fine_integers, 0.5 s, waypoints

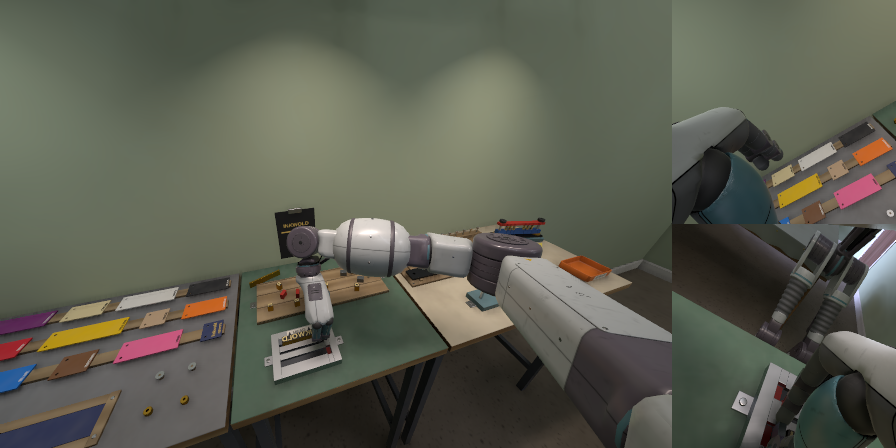R 603 -136 43, 11 -1 -99, -98 17 -11, 4, tips 21 39 153, 24 73 155, 9 54 89. L 560 378 478, 0 0 -100, -100 0 0, 119, tips 22 14 152, 30 -130 154, 6 -130 154. Camera 210 -32 597, 82 -31 -48, -35 -94 0
60276,-13595,4255,-19772,23377,-1126,431,2144,3916,15302,2398,7326,15453,902,5448,8870,56027,37834,47796,-22210,22212,45,11900,2152,1360,15192,2991,-12962,15359,581,-13016,15447

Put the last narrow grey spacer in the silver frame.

60668,-13454,4084,-20405,24129,273,0,2156,4212,15240,2397,7106,15390,898,5435,8921,56026,37843,47765,-22212,22211,48,11900,2152,1360,15192,2991,-12962,15359,581,-13016,15447
